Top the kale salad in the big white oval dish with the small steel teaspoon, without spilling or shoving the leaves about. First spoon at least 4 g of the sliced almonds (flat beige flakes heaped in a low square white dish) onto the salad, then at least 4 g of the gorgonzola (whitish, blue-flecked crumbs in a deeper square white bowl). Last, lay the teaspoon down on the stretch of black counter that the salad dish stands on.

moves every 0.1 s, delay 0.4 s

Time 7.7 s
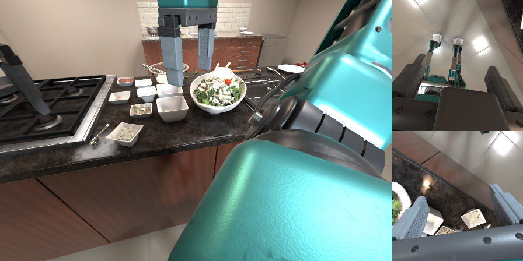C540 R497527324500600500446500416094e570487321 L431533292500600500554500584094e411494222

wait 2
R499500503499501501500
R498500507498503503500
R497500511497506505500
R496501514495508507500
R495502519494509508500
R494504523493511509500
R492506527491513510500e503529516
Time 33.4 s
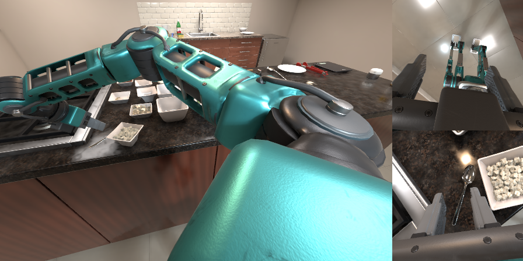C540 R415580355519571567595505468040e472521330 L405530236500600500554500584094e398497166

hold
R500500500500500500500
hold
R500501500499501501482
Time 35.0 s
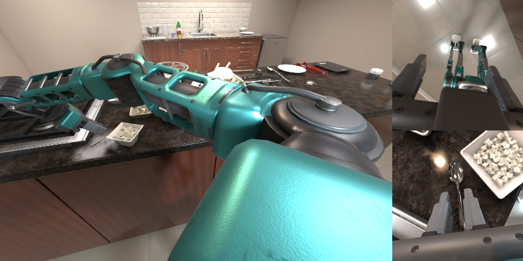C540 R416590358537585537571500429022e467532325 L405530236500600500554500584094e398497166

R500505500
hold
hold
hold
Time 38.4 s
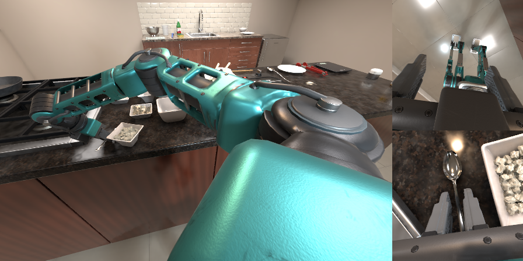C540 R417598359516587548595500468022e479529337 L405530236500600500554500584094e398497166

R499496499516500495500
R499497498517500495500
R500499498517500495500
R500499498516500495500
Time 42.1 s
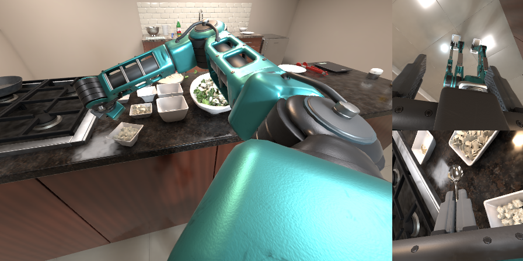C540 R427576375467568566571563470006e514519351 L405530236500600500554500584094e398497166

R507500521486504514500
R504500515490503509500
R502501507495502505500
R501500502
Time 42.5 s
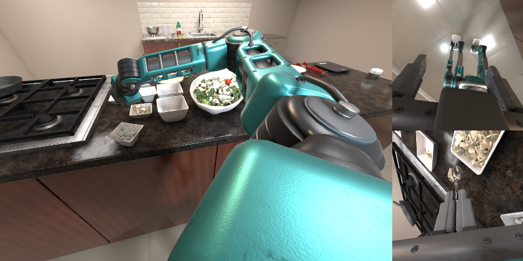C540 R431573386447568551546573450006e533523352 L405530236500600500554500584094e398497166

hold
hold
R499507499
R498513499
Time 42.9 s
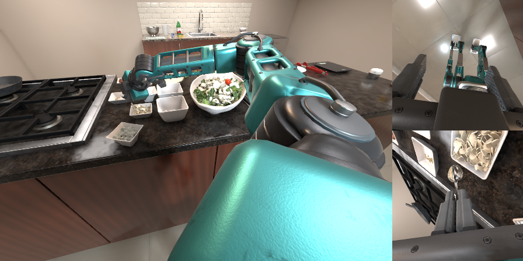C540 R433573390443567547538572442006e536525352 L405530236500600500554500584094e398497166

R498515500
R498513500500499499500
R500511500501498498500
R502508501501498498500
R503507501502497497500
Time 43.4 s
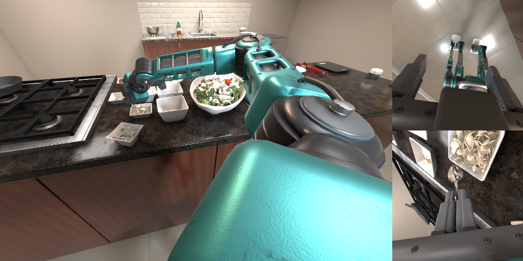C540 R432576389443567547538572442006e535526352 L405530236500600500554500584094e398497166

R504507501502496496500e498497500
R504507501502495495500
R504506501503495495500
R505506501504496495500
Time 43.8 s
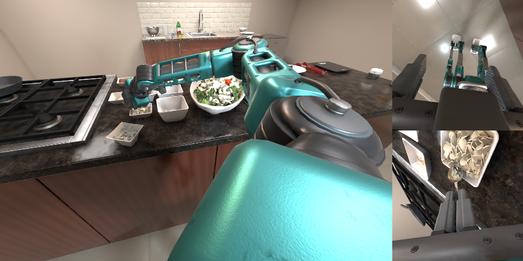C540 R432581390443568546541572444006e534527352 L405530236500600500554500584094e398497166

R506505501503496494500
R506505501502496495500
R506503501502497496500
R507502501502498497500
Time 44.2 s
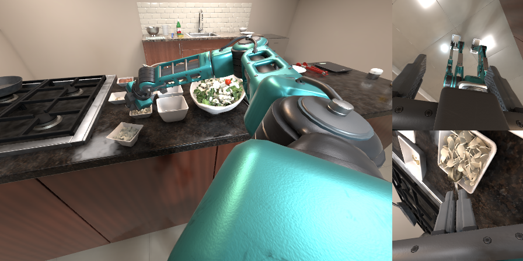C540 R434583390445570545550571451006e534526352 L405530236500600500554500584094e398497166

R507502502501498497500
R507502502501498497500
R506502501503497495500
R505502500505494492500
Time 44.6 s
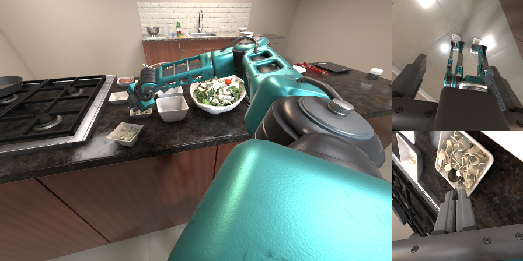C540 R437585390447572545557569457006e536526352 L405530236500600500554500584094e398497166

R503502500507491489500
R502502500508490488500
R501502499509491488500
R500502498509491487500
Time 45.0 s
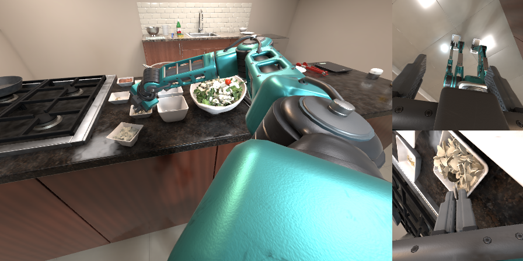C540 R439585391449573545564567462006e537526352 L405530236500600500554500584094e398497166

R500502499509491486500e489492500
R500502499509492487500
R500502499509492487500
R500501499508492486500
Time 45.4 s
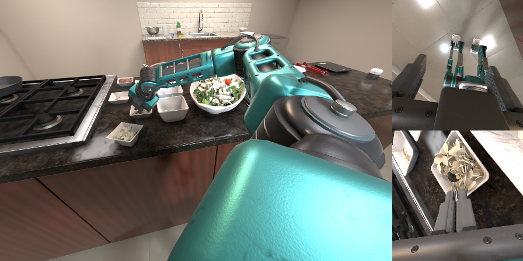C540 R440586390456576548579558481006e533525352 L405530236500600500554500584094e398497166

R500501499508492486500
R500501499509492486500
R500501499510493486500
R500500498510494487500
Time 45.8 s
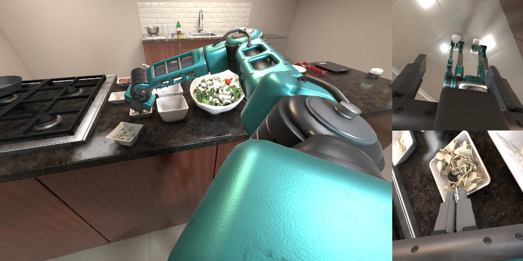C540 R440587390466578552591541498006e528522352 L405530236500600500554500584094e398497166

R500499498511494487500
R500498498512494488500e487501499
R500498498513495489500
R501497498513497492500
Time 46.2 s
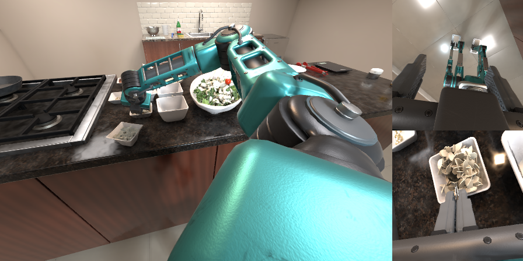C540 R440587389477577560597519513006e521520352 L405530236500600500554500584094e398497166

R501495498513498495500
R501494499512499498500
R500492499511500502500
R500492500511500504500
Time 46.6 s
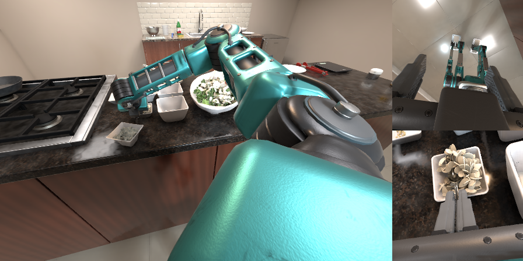C540 R440587389485568571597498523006e516520351 L405530236500600500554500584094e398497166

R500492500511500505500
R500492500510500505500
R500492501508500505500
R500496501505500503500
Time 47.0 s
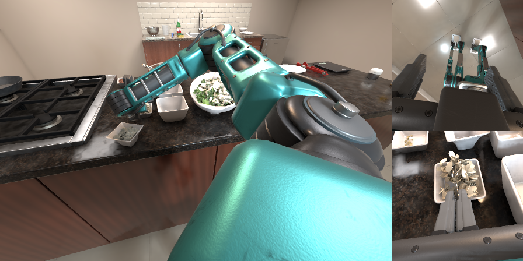C540 R441584388485554582597493523006e514521351 L405530236500600500554500584094e398497166

hold
R500500500
hold
hold
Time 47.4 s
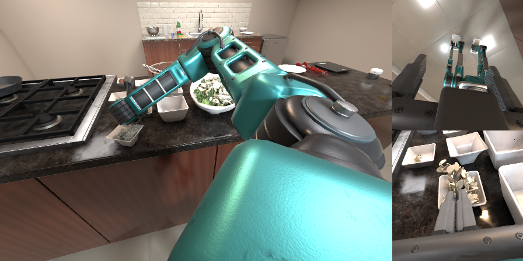C540 R440580388481541589597497522006e514522351 L405530236500600500554500584094e398497166

hold
hold
hold
hold
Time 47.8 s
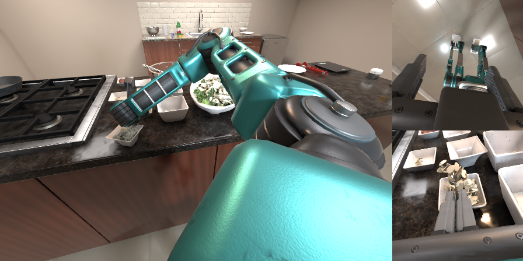C540 R441580388481541589597496522006e514522351 L405530236500600500554500584094e398497166

hold
R505496501
R511492503500501500500
R518488504500502500500
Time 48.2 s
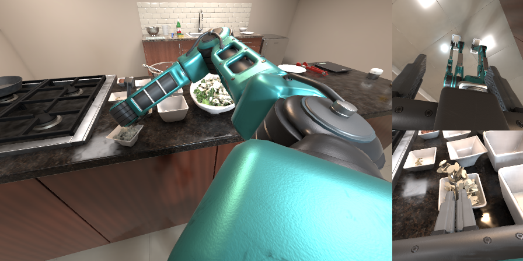C540 R441580388481541589597497522006e514522351 L405530236500600500554500584094e398497166

R523485505
R531482507500502501500
R538480509501503501500
R543479511501504500500
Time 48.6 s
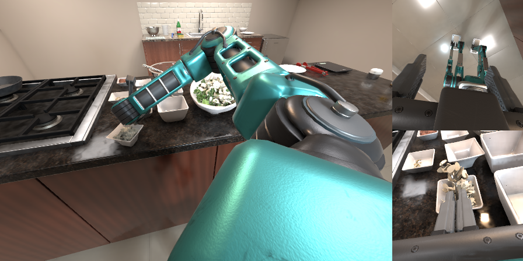C540 R444578389482541589598497521006e519521352 L405530236500600500554500584094e398497166

R546478511500504500500
R548478511500504501500
R549479512501504501500
R550483512501504500500
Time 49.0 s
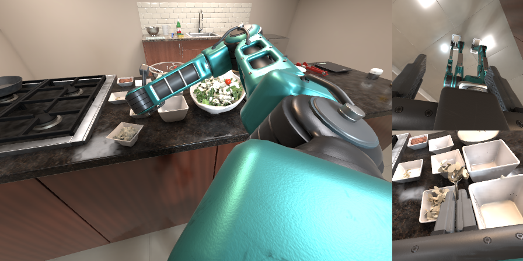C540 R459570392485540590598497518006e538521351 L405530236500600500554500584094e398497166

R550486512500504500500
R550490513500504501500e542522474
R551493513501505501500e537520472
R551497512501504500500e535520469
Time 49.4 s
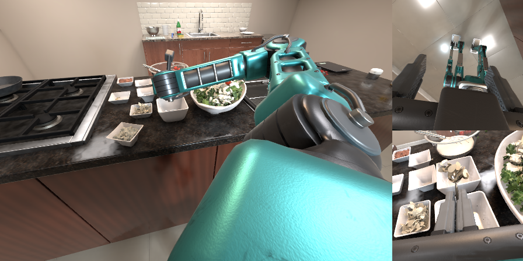C540 R480561396490540591599498512006e561530344 L405530236500600500554500584094e398497166

R549499512500504500500e530520469
R546501511500504500500
R541501510500504499500
R533501509498503492500
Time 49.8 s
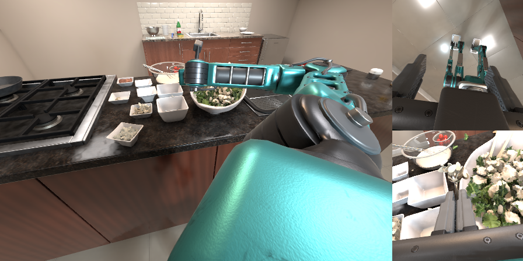C540 R502557401495540592600499506006e578539331 L405530236500600500554500584094e398497166

R524500506494503484500
R512499504491502477500
R502498502490500473500
R499498500490499472500e482488522
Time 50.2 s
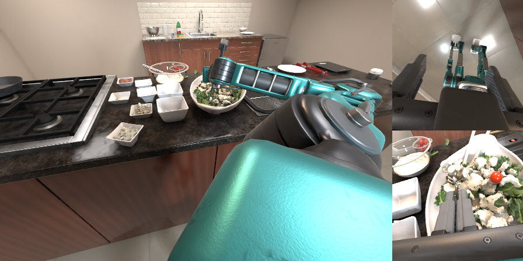C540 R522557406501540592600497500006e586544321 L405530236500600500554500584094e398497166

R498498500490498472500
R498497501490496472500
R499497501491495471500
R499497501491494472500
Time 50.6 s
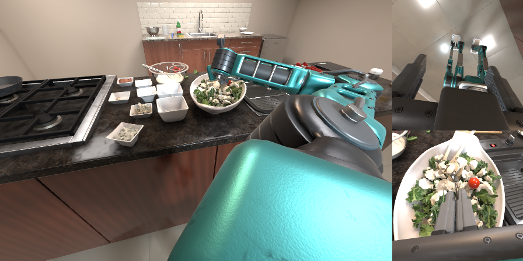C540 R527556407518549585593462502006e581538328 L405530236500600500554500584094e398497166

R499497501491493473500
R499497501491492473500
R499497501491492473500
R499497501492492476500
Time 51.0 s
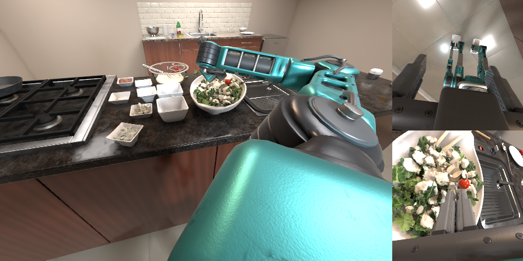C540 R526555407535550579568428516006e573533336 L405530236500600500554500584094e398497166

R499498501493492481500
R500499501496495489500
hold
hold
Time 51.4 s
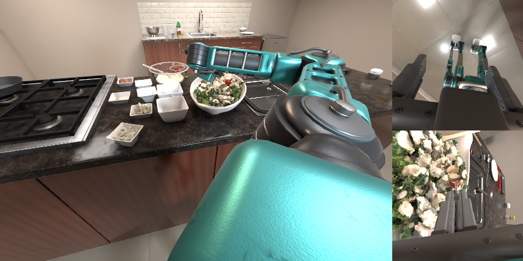C540 R525554408545546577532411534006e569531339 L405530236500600500554500584094e398497166

hold
hold
hold
hold
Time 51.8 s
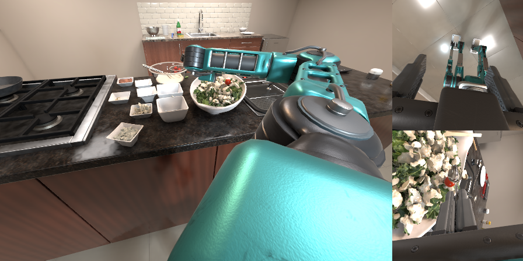C540 R525554408547543577517410540006e568531340 L405530236500600500554500584094e398497166

hold
hold
hold
hold
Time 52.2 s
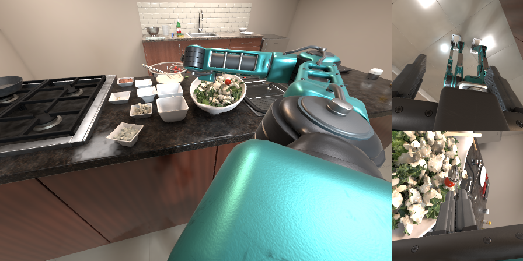C540 R525554408547543577518410540006e568531340 L405530236500600500554500584094e398497166

hold
hold
hold
hold
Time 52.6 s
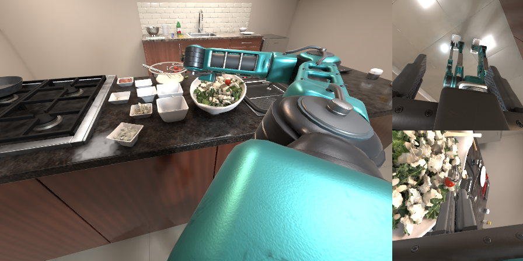C540 R525554408547543577518410540006e568531340 L405530236500600500554500584094e398497166

R494499499499500500500
R487499497498499500500
R479499495498498500500
R472499493497498501500
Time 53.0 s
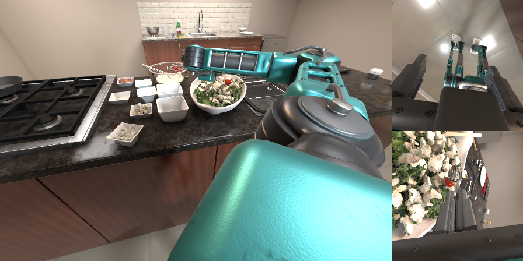C540 R525554408547543577518410540006e568531340 L405530236500600500554500584094e398497166

R463500491496497501500
R456501489495497501500
R450502489494497500500
R446502488493496500500e456490513
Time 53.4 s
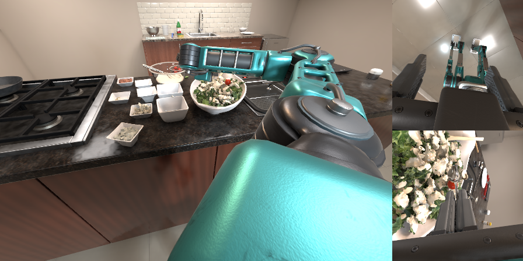C540 R518553407545546577517411543006e562530343 L405530236500600500554500584094e398497166

R445502487493495501500e455488510
R445502487494495501500
R447504488494496501500
R449506489494496500500
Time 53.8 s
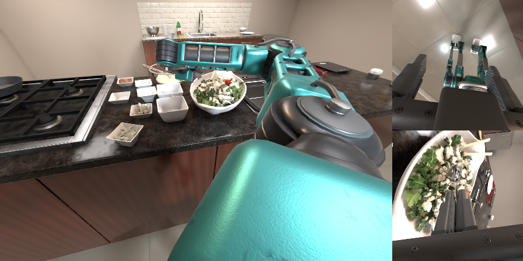C540 R498554403541552574516415551006e545526350 L405530236500600500554500584094e398498166

R455510490494496500500
R461514492495497500500
R467520493496498500500
R471525494497498500500
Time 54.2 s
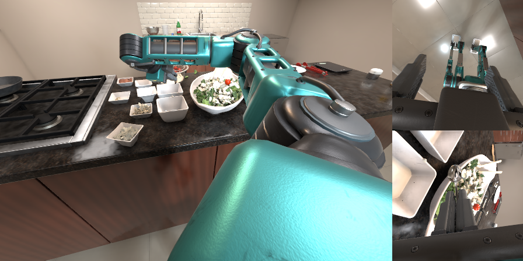C540 R474555398536560571513421560006e525523352 L405530236500600500554500584094e398497166

R475526495498498501500
R478523495498498501500
R483518496498498500500
R488514498
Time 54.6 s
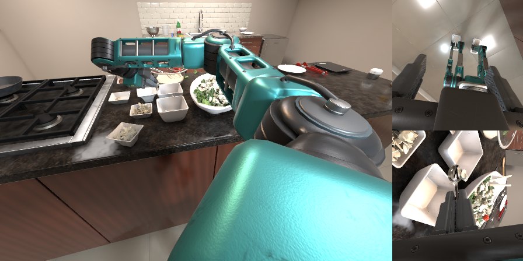C540 R458563394534565568511425566006e511525351 L405530236500600500554500584094e398497166

R494507499499499500500
hold
hold
hold
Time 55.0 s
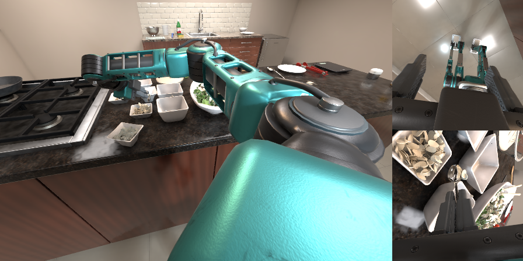C540 R449572393532567567509427568006e504529349 L405530236500600500554500584094e398497166

R500500500
R501504500
R502510501500501500500
R503513502
